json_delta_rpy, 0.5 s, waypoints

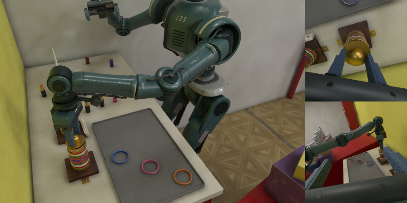R 398 -97 382, 15 99 -7, 99 -15 -8, 110. L 622 315 146, 0 0 -100, 47 88 0, 40. Base. Camera 624 943 703, -32 -74 -59, -92 39 0

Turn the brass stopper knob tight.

{"right": {"position": {"x": -0.2, "y": 0.1, "z": 0.0}}, "left": {"position": {"x": -0.6, "y": 0.2, "z": -0.8}, "rotation": {"roll": 0.0, "pitch": 0.0, "yaw": -0.3}, "grip": 0.17}, "base": {"forward": -0.2, "left": 0.0, "turn_left": 0.0}}
